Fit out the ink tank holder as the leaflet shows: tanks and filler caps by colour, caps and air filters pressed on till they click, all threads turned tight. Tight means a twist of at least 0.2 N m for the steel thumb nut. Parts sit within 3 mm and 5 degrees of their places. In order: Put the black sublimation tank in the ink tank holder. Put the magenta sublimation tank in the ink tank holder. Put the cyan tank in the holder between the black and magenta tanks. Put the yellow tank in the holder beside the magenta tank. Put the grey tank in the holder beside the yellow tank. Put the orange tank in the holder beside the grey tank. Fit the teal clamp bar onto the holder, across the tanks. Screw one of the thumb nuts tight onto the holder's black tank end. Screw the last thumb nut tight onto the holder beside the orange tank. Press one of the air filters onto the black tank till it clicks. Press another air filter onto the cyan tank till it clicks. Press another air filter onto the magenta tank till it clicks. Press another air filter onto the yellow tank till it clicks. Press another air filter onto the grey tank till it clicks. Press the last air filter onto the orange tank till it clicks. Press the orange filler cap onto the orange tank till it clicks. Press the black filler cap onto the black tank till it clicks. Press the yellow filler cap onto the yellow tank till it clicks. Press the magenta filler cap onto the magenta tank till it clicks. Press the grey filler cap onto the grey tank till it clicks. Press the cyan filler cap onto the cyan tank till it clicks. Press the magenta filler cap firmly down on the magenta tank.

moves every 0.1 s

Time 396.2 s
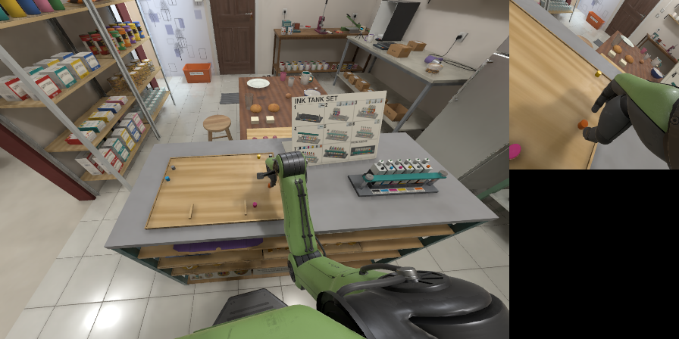C549 R517633352500600500484500599018t515523624i515570625m506544574r490540566e537632275

hold
hold
hold
hold
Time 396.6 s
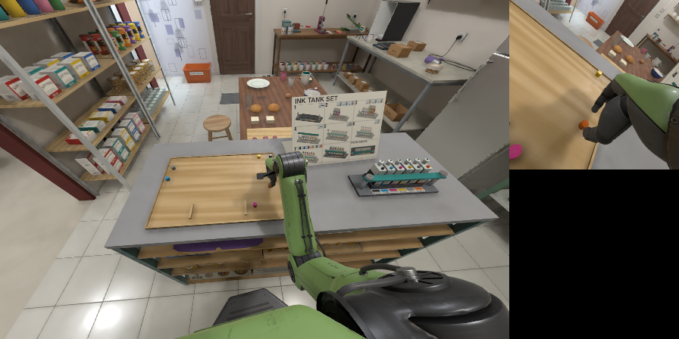C549 R517633352499600500484500599018t515523624i515570625m506544574r490540566e537632275

R501500501
hold
hold
hold
R500507500t500502500i500498500
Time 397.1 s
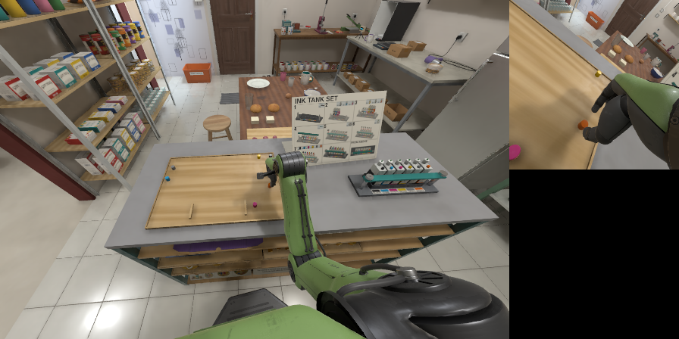C549 R517633352500600500485500599018t515523624i515570625m506544574r490540566e537632275

R499515500t500505499i500495499m500500498r500500498
R499518500t500507500i500493500m501500500r500500501
R500515500t500510500i500489500m500500501r500500501
R500509500t500509501m500500501
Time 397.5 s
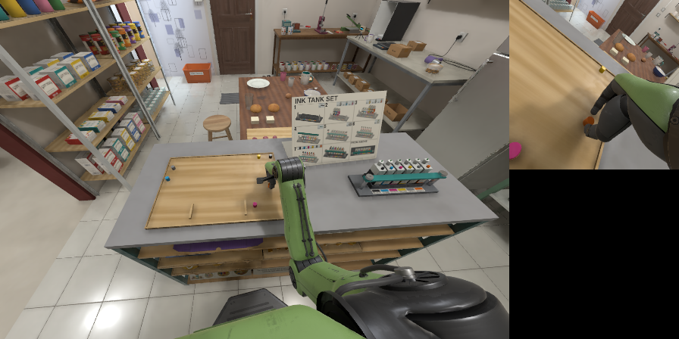C549 R517639352499600500484500599008t515530624i515563626m507543574r490540566e538633272

Rt500502500i500497499r500500499
Rt501505498i501495498m500500497r500500497
hold
Rt500507498i501493498m500500497r500500497
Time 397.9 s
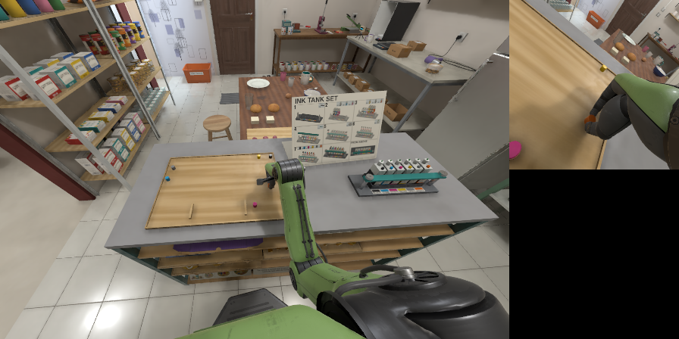C549 R517640352499600500484500599004t515533624i516560625m506544573r490540564e538633271

R500498500i501494499m500500497r500500497
R500486500m500500497
R500474500m500500497r500500497
R500479500t501506499m500500497r500501498
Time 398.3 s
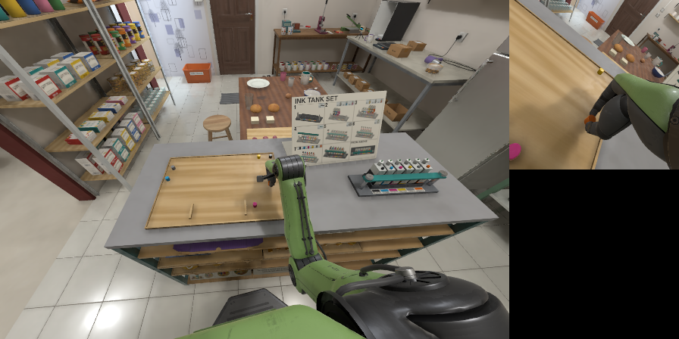C549 R517636352499600500485500599003t515533624i516559626m507544569r490540561e537632274

R500492500
Rm500501498r500501499
hold
R503499501500501499500
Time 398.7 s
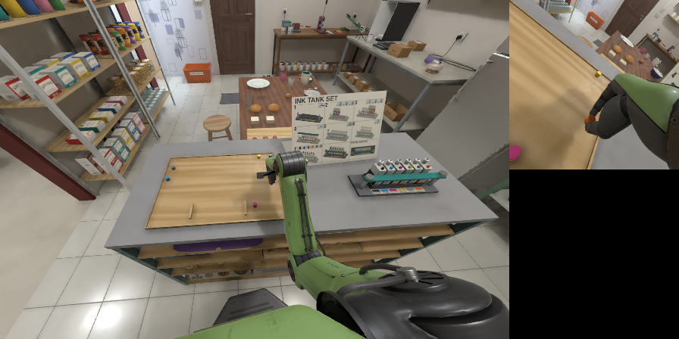C549 R517632352499600500485500599004t515533624i516559626m507545566r490542559e537631276

R518490507500506498500
R535482514500512496500
R549479518500516495500
R556480519500517493500
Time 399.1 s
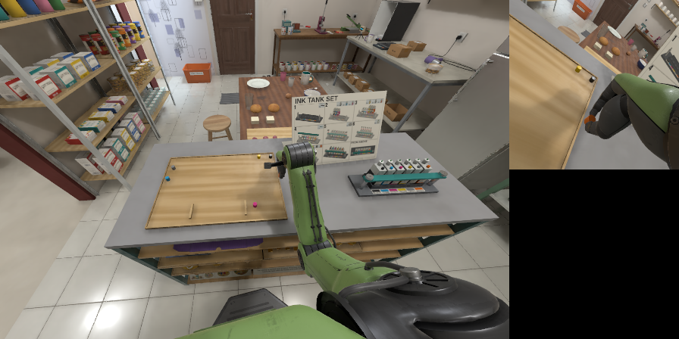C549 R530626357504600500499500600004t515533624i516559626m507545566r490542559e546628283

R559480518500518493500
R559481516500518493500
R560482515500518493500
R561482514500519494500
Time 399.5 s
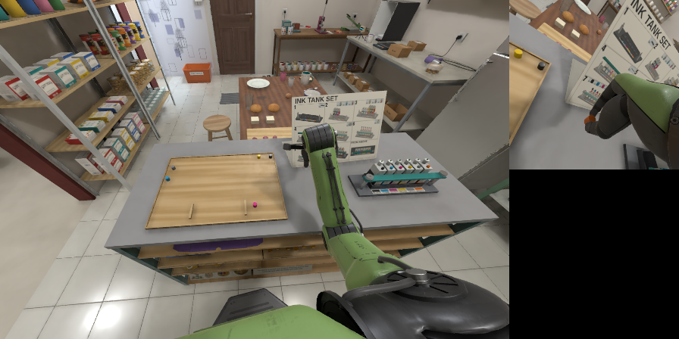C549 R555618364514599497525499597004t515533624i516559626m507545566r490542559e563619291

R562482513500519495500
R562482511501520495500
R562483508501520496500t502506498
R563484506501521497500
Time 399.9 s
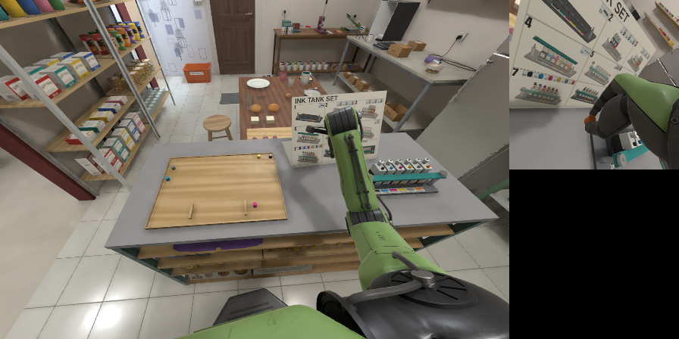C549 R580611369519598493552497585004t515533624i516559626m507545566r490542559e578609296

R563484504501521498500
R564484501501522498500
R565486498501522499500
R565489496501522500500
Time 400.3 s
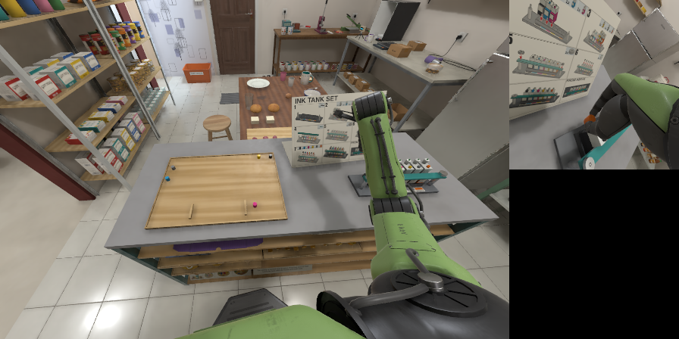C549 R607605370517598487576495564004t516533624i516559626m507545566r490542559e589597298

R564492494501522500500
R564496491502521500500
R564498489504521500500
R564500488505521501500
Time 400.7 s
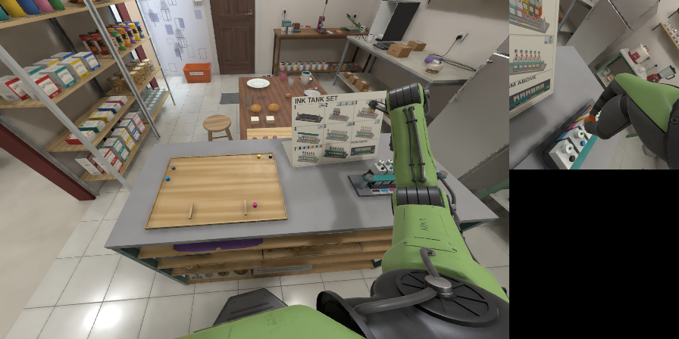C549 R634602366511598486593495537004t516533624i516559626m507545566r490542559e597587297

R563502487507520501500
R561505485508520501500
R559508485510520502500
R551513486511518503500
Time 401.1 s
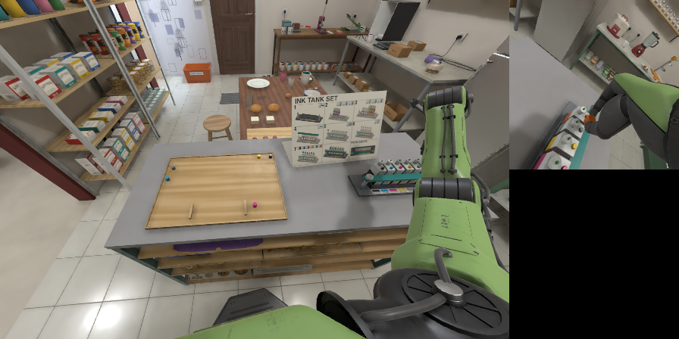C549 R660604361504600495600496507004t516533624i516559626m507545566r490542559e602577296

R530520492507511501500
R510525498
R500518502500500499500
hold
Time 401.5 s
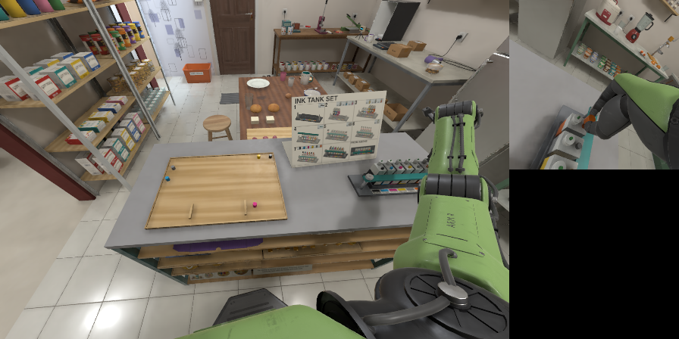C549 R668612358503600500600497497004t516533624i516559626m507545566r490542559e603576296

hold
hold
R499503498500502500500t500510497i501490496m500500499r500501499
R498505498500503499500t501511497i502489496m500500498r500501498
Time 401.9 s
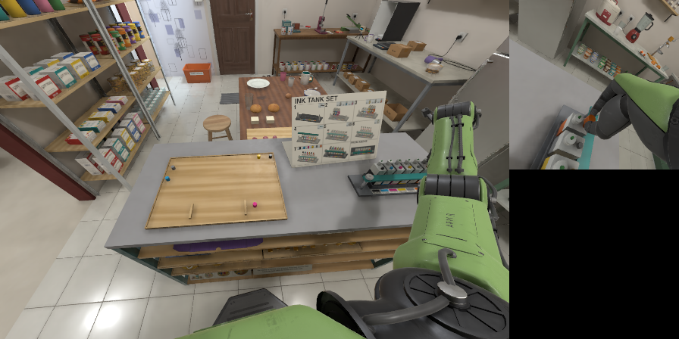C549 R668613358503600500600497496003t516533624i516559625m507545566r490542558e603577296

R498504498
R499501499m500500498
R500501499r500500499
R500503500
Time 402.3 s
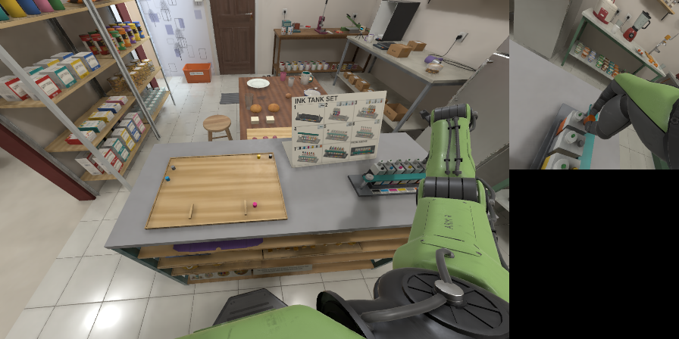C549 R668614358504600500600496494003t516534624i517559625m507545563r490543557e603578296

R500504500
R499504500
hold
hold
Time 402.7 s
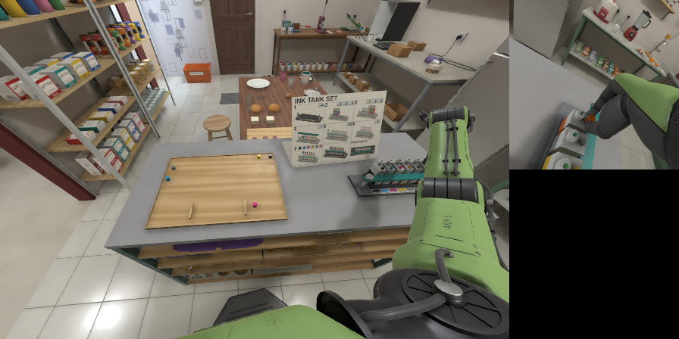C549 R668616358504600500600496494003t516534624i517559625m507545563r490543556e603578296

R500499500
hold
hold
hold
R499502500t502518494i502483494
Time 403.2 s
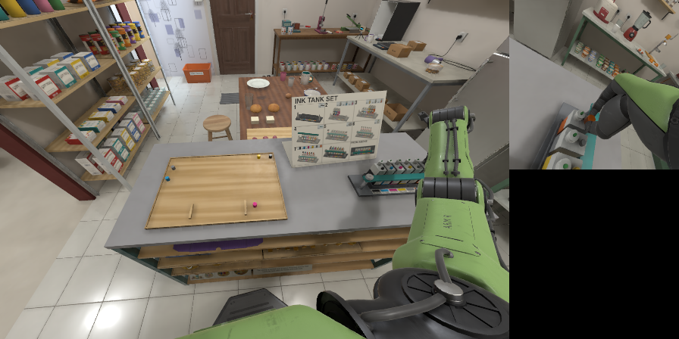C549 R668616358504600500600496494003t516534624i517559625m507545563r490543556e603578296

R499505500500500499500t503524491i503477490
R499506500t503524490i504476489
R500507500500500499500t503524490
R500509501i503475489
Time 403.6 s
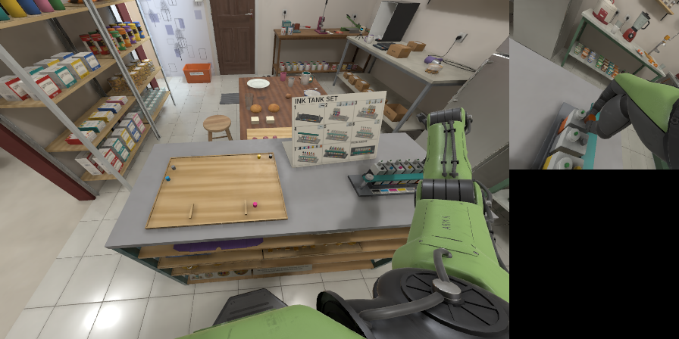C549 R668617358505600501600495494002t515535624i516559625m507545563r490543556e603579296

R500511500499500499500i505476490
hold
hold
R501506500499500501500
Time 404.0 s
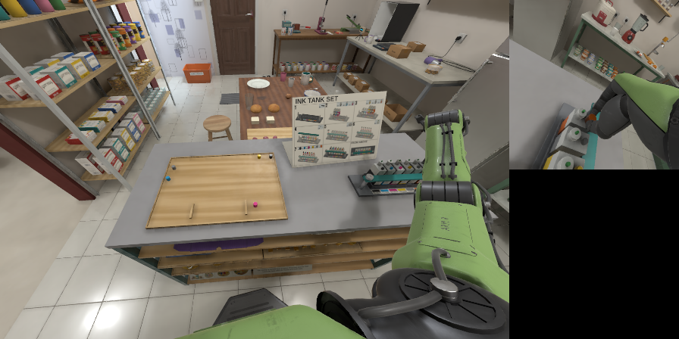C548 R668617358507600501600493494002t515535623i516559625m507545563r490543556e603580295

R502502500t504522491
R502499500
R501496499t504522492i505477490
R500496499
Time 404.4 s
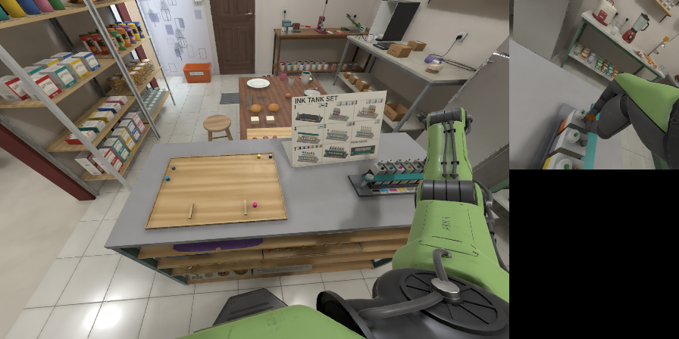C549 R668616358506600500600494494002t516535624i516559625m507545563r490543556e603579295

Rt503521492i504478491
Rt503520492i504479491
R499497500t503519493i503480492
Ri502481492
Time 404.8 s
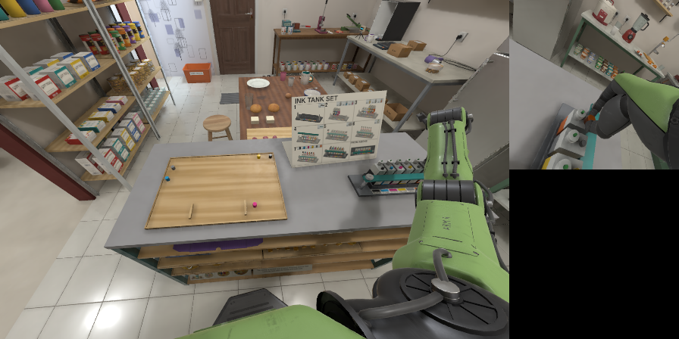C549 R668616358506600500600494494002t516535624i516559625m507545563r490543556e603579295

hold
R499498500t502510497i502490497
R499500500t499500500i499500500
Rt500499500i499501500
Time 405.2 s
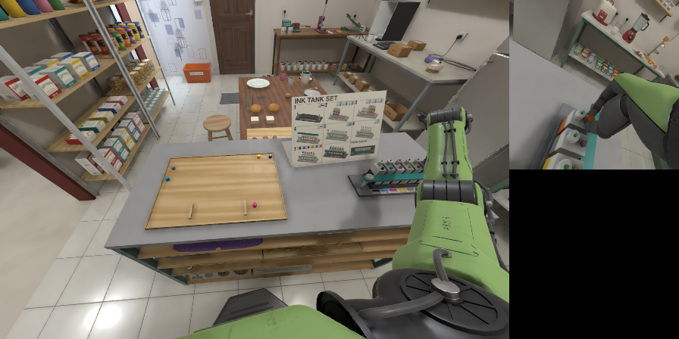C549 R668616358506600500600494494003t516534624i516560626m507545563r490543556e603579295

R499500499t500497500i499502500
Rt500497499i499503499
Rt500496500i499505500m500500502r500499502
R499492500m500501504r500499505
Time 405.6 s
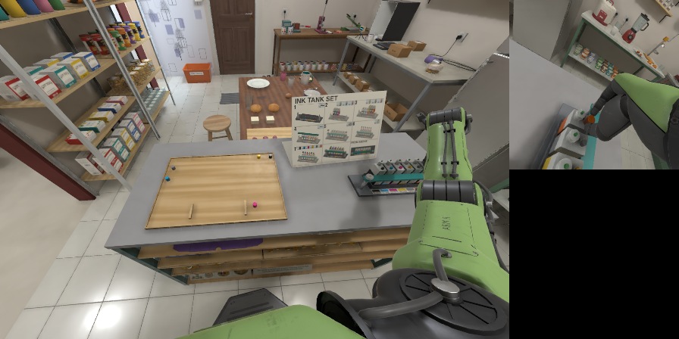C549 R668616358506600500600494494008t515531624i515562625m507545563r490543556e603579295

R499478500i500502500m500500505r500497506
R489471503498495500500t500494500i500505499m500499507r500498506
R471473509493487501500t500495500i500505500m499499504r500499505
R453480516489480501500i500504500
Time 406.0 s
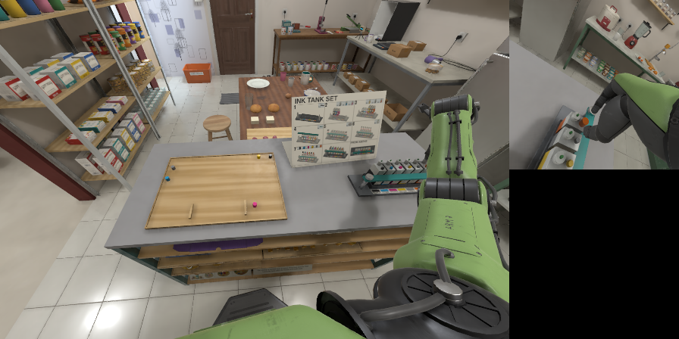C549 R663606360506600496600494503017t515525624i515569625m507544571r490540564e603578296

R442487519488476502500m500500502
R437493519488475502500
R436497517490476502500m500500502r500500501
R436499516491476502500m500500502
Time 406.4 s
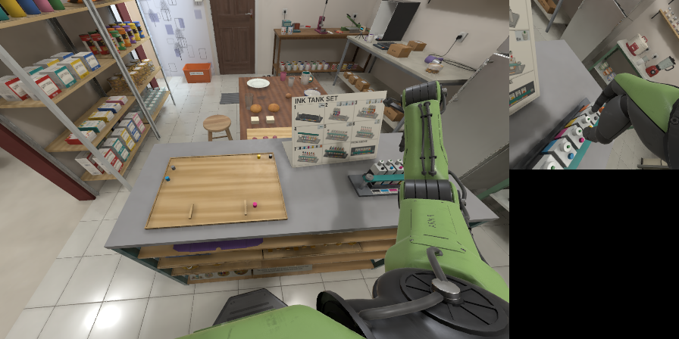C549 R637602367508598482593499538019t515523624i515570625m506544573r490540566e597584299

R436501516493476502500
R436501516495476501500
R434502515496475501500
R434502513497476502500
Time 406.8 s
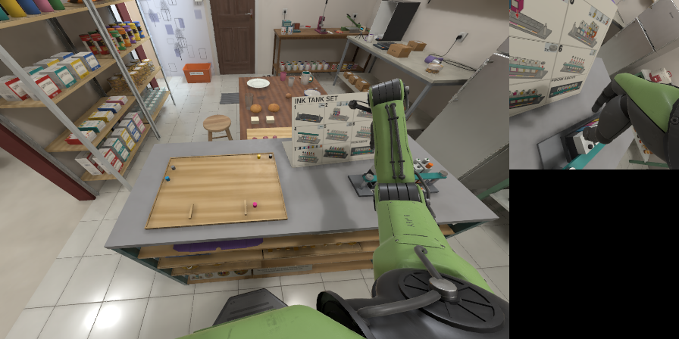C549 R611603373514597479573504568019t515523624i515571625m506544574r490540566e587592303

R433503512499476502500
R434503511500477502500
R434504510501478503500
R434504509501478503500
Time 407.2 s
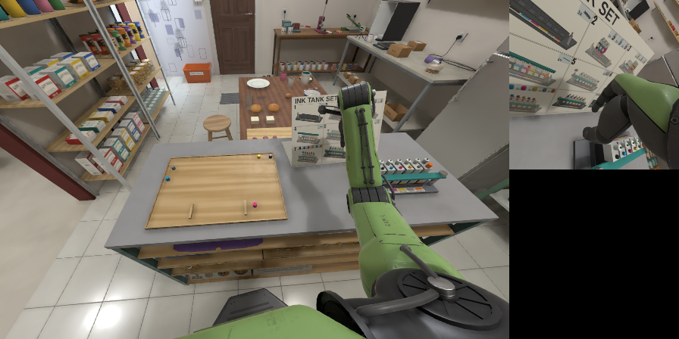C549 R584604377518597484546506588019t515523624i515571625m506544574r490540566e574600306

R434504508502479504500
R434505507502480504500
R435507507502481505500
R435510509503482505500
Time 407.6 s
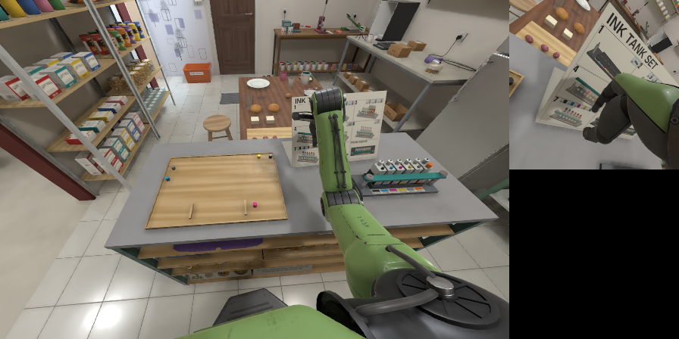C549 R557607380517598492518505598019t515523624i515571625m506544574r490540566e558605308

R436513512503484506500
R440519516503486507500
R444526521503489507500
R453533524503494508500
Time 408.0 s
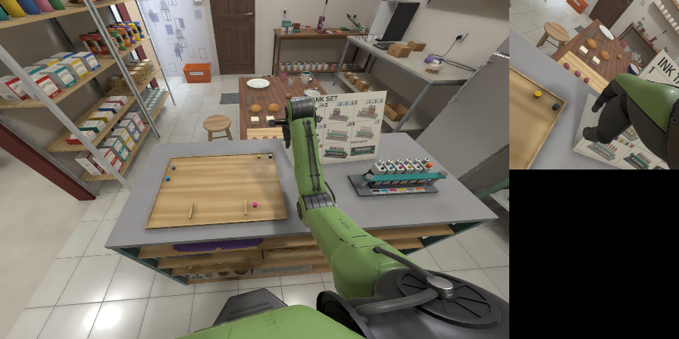C549 R532614387509600499496502600019t515523624i515571625m506544574r490540566e543609307

R464538525502499508500
R477538520501502507500
R489534510
R498525503
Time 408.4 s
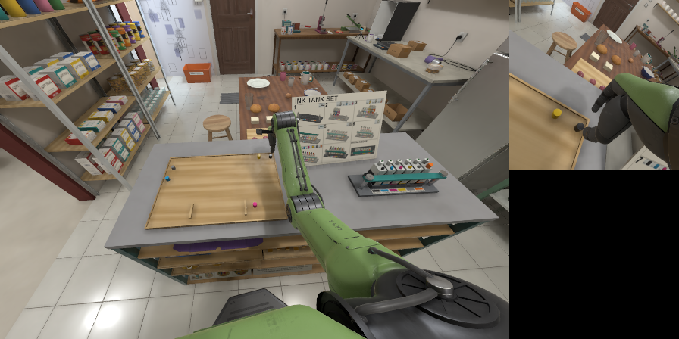C549 R520629395500600500496500600019t515523624i515571625m506544574r490540566e537610305

R501512500
R501502500500500500500
R500500500
hold
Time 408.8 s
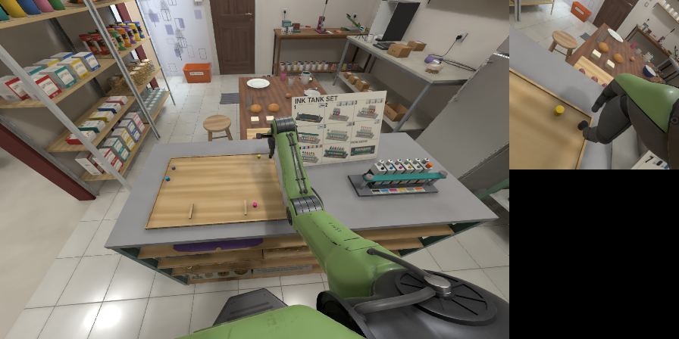C549 R520632396500600500496500600019t515523624i515571625m506544574r490540566e537611305

R500504500t500501500i500499500
R501511500t500506499i500495499m500500499r500500498
R501517499t500503500i500497500m500500501r500501500
R500517499t500510500i500490500m500500501
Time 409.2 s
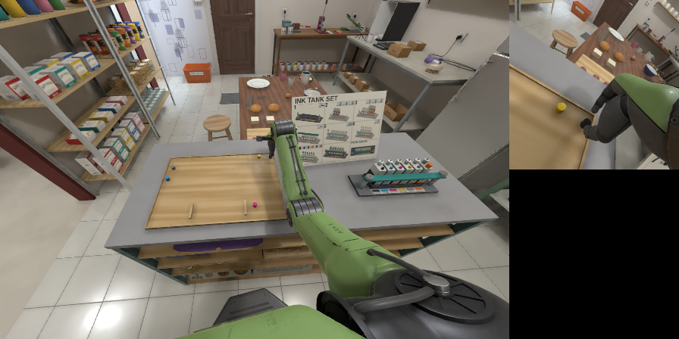C549 R521636395500600500496500600013t515527624i515567625m507544574r490540565e537612304

R500512500t500509501i501490501r500500501
R500506500t500502499i500497499m500500499
Rt500506498i501494498m500500497r500500497
hold
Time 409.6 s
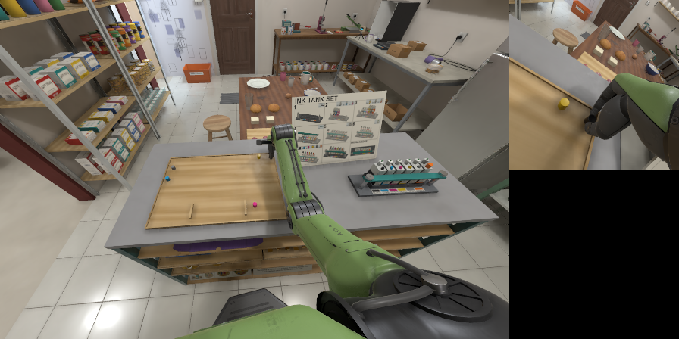C549 R521640395500600500496500600005t515533624i516561625m507544573r490540565e537613303

Rm500500497r500500497
Rt501506499m500500497r500500497
R500492500m500500497
R500478500m500500497r500500497
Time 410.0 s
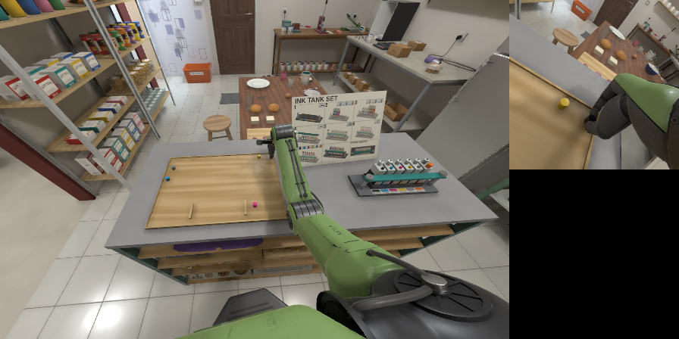C549 R521640395500600500496500600003t515534624i516560625m507544570r490541562e537613303

R500475500m500500497r500501497
R499485500
hold
Rm500500498
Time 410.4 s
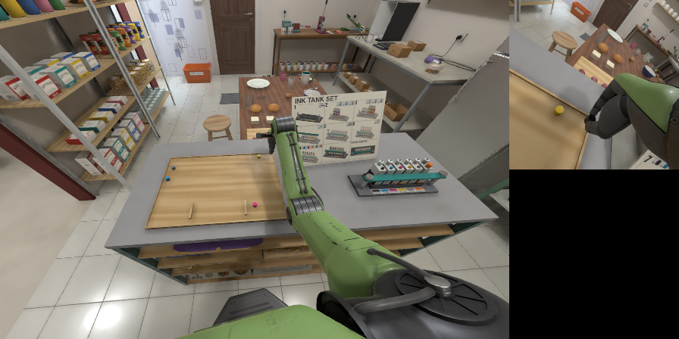C549 R521632395500600500496500600003t515534624i516560625m507544567r490542558e537611305

R500501500
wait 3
R501501500
hold
hold
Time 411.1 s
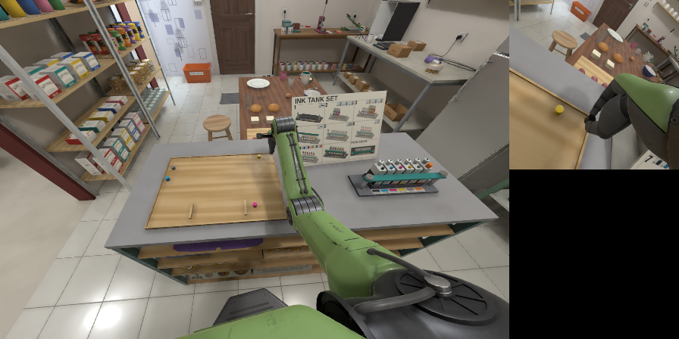C549 R521632395500600500496500600003t515534624i516560625m507544565r490542558e537611305

hold
R504483492499499498500
R511467483498499496500
R519459478496501495500
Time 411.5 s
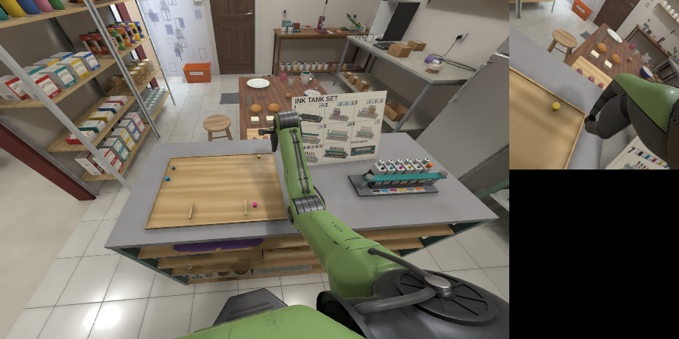C549 R524624391503600498495502600003t515534624i516560625m507544565r490542558e538611305

R527460476495504495500
R537465480495509496500
R546471486495513497500
R552478493496517497500
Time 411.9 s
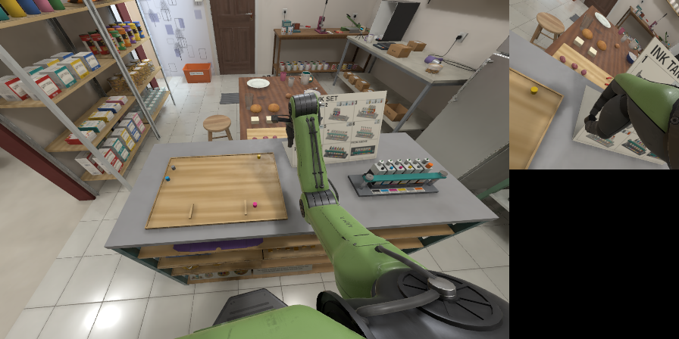C549 R540610383508599491510509599003t515534624i516560625m507544565r490542558e546607308

R555483498498519498500
R556487501499520498500
R555489503501519498500
R548492503501517499500
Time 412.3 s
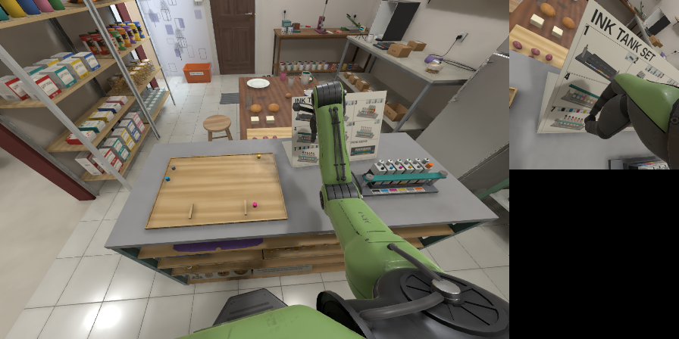C549 R563605384507599488537508592003t515534624i516560625m507544565r490542558e559601310

R539495502501514499500
R522497501501508499500
R508499500
hold
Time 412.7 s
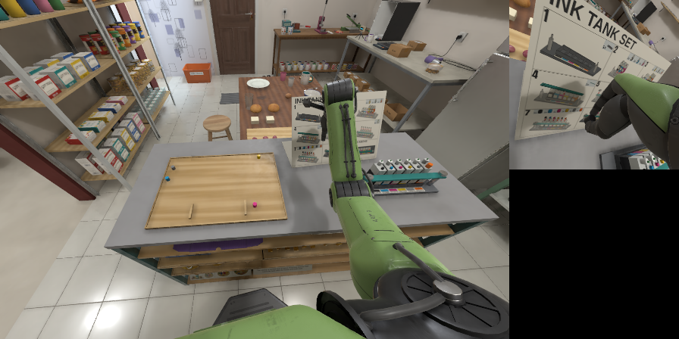C549 R570604384506599489546508588003t515534624i516560625m507544565r490542558e565599310

hold
B500500494
B500500481
R501499500 B500500464
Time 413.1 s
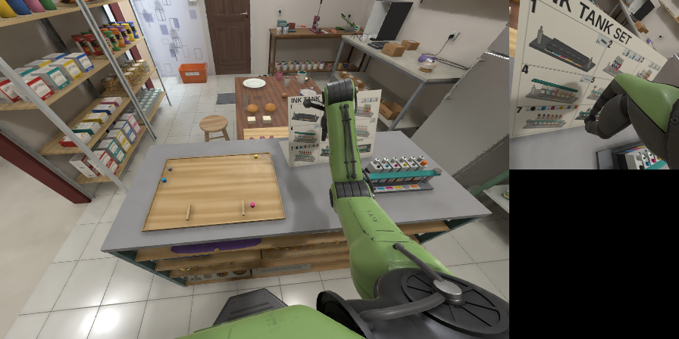C549 R571604384506599489546507588003t515534624i516560625m507544565r490542558e564599311

R502499499 B500500457
B500500462
R499500500 B500500479
B493500494
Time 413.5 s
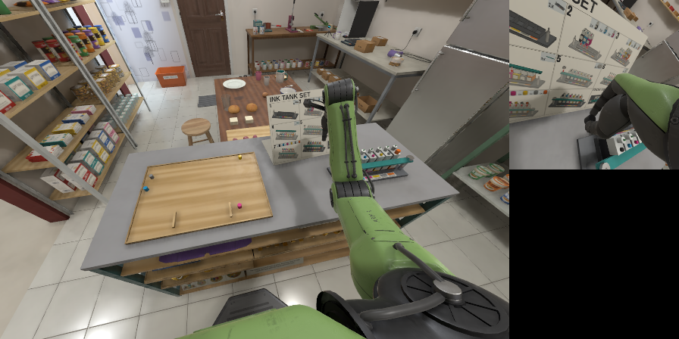C549 R571604384506599489546507588003t515534624i516560625m507544565r490542558e565599311

R497500501 B478500502
B463500502
B455500501
R501497495501500500500 B457500500
